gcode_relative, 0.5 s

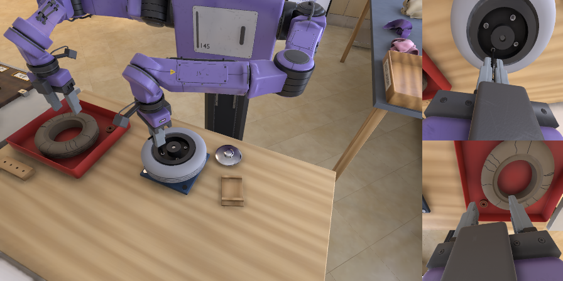R 430 -420 171, 0 0 -100, 0 -100 0, 56. L 470 -116 143, 0 0 -100, 61 79 0, 8. Base. Camera 888 120 637, -67 -13 -73, -21 98 2

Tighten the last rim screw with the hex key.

T2 G91 G1 X-1.0 Y-0.1 Z-1.0 A0.1 B-0.3 C-6.4 S0.0
